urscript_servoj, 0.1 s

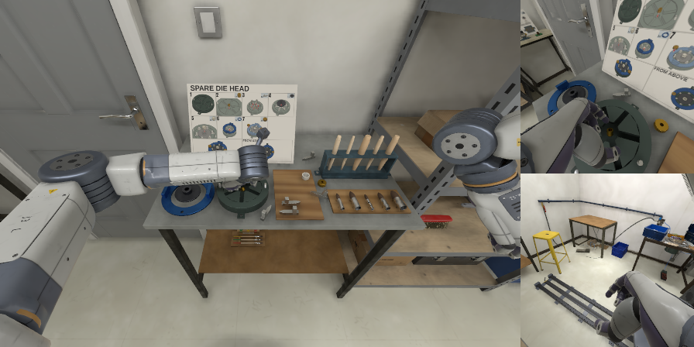R joints -20 132 10 124 -66 105 37, 311 -450 1054, 7 -50 -87, -98 -19 2, 27, tips 15 17 124, 15 76 125, 6 44 74, -10 40 66, -21 39 60. L joints 82 21 -92 99 46 -99 152, 593 50 911, 33 -29 -90, -43 -89 13, 30, tips 15 -16 125, 15 -78 126, 6 -43 74, -10 -40 66, -21 -39 59. Torso joints 664. Base. Head 0 43. Camera 133 0 1381, 73 0 -68, 0 -100 0
servoj([-0.3407, 2.3090, 0.1696, 2.1711, -1.1586, 1.8305, 0.6500]) # right
rq_move(182) # right
set_thumb([0.015, 0.017, 0.124]) # right
set_index([0.015, 0.076, 0.125]) # right
set_middle([0.006, 0.044, 0.074]) # right
set_ring([-0.010, 0.040, 0.066]) # right
set_little([-0.021, 0.039, 0.060]) # right
servoj([1.4248, 0.3620, -1.6065, 1.7365, 0.8027, -1.7265, 2.6504]) # left
rq_move(176) # left
set_thumb([0.015, -0.016, 0.125]) # left
set_index([0.015, -0.078, 0.126]) # left
set_middle([0.006, -0.043, 0.074]) # left
set_ring([-0.010, -0.040, 0.066]) # left
set_little([-0.021, -0.039, 0.059]) # left
set_torso([0.664])
set_base([0.000, 0.000, 0.0000])
set_head([-0.0009, 0.7522])

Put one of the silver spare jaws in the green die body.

servoj([1.4308, 0.3287, -1.5455, 1.6664, 0.9501, -1.7275, 2.6635]) # left
rq_move(152) # left
set_thumb([0.015, -0.010, 0.125]) # left
set_index([0.015, -0.084, 0.125]) # left
set_ring([-0.010, -0.041, 0.065]) # left
set_base([0.000, 0.000, -0.0001])
set_head([-0.0029, 0.7513])
